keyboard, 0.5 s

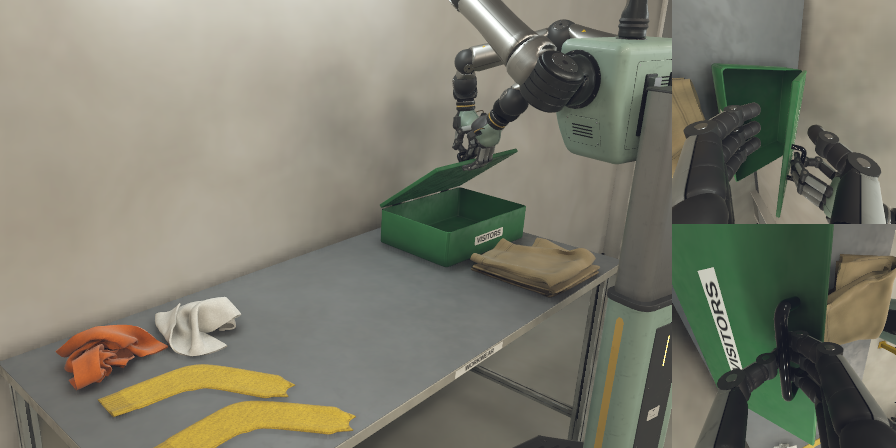R 436 509 2092, 11 99 -12, 66 -16 -73, 0, tips 0 -5 143, 23 0 145, 0 8 146, -23 0 144. L 386 462 1905, -42 76 49, -52 -65 56, 55, tips 0 37 145, 23 -35 146, 0 -35 146, -23 -35 147. Base. Camera 814, 1 34 94, 100 -2 0

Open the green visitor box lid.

R> a6 r9 w6 k1
